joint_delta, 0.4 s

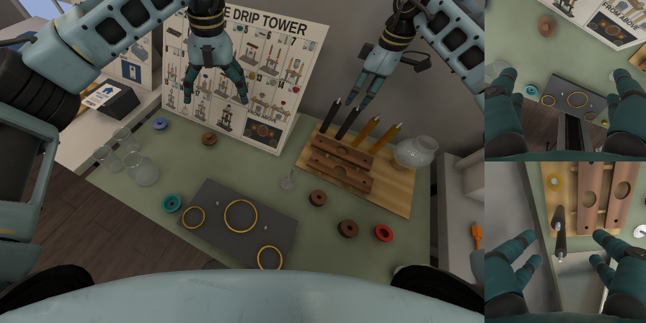R joints 87 46 -73 69 -97 104 55, 566 -333 939, -2 1 -100, -83 55 2, 67, tips 19 -43 131, 19 41 131, -19 41 131, -19 -41 131. L joints 92 20 -70 83 -91 111 -27, 493 60 1003, 0 0 -100, 0 -100 0, 112, tips 19 66 131, 19 -66 131, -19 -66 131, -19 66 131. Torso joints 611. Base. Head 0 58. Camera 124 -1 1296, 53 0 -85, 0 -100 0

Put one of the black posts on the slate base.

R503483495471489491453504t500499499i500503500m500503500r500497500 B500500500 E499499
